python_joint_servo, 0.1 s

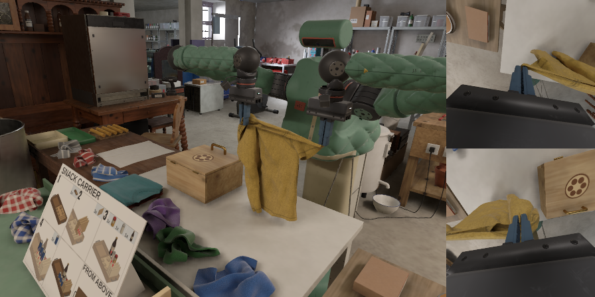R joints 106 25 -89 113 -74 91 -100, 616 62 343, 0 1 -100, 14 -99 -1, 5. L joints 133 69 -118 127 109 -91 62, 573 355 343, 0 -1 -100, 14 -99 1, 2. Torso joints 639. Camera 1325 798 616, -60 -72 -35, -77 63 2
right.servo_j([1.854, 0.444, -1.548, 1.977, -1.287, 1.590, -1.743])
right.gripper.move(0.005)
left.servo_j([2.322, 1.213, -2.055, 2.216, 1.904, -1.596, 1.087])
left.gripper.move(0.002)
torso.move(0.639)

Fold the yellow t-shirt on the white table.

right.servo_j([1.855, 0.443, -1.555, 1.976, -1.287, 1.592, -1.749])
right.gripper.move(0.000)
left.servo_j([2.332, 1.211, -2.070, 2.219, 1.899, -1.594, 1.092])
left.gripper.move(0.000)
torso.move(0.662)
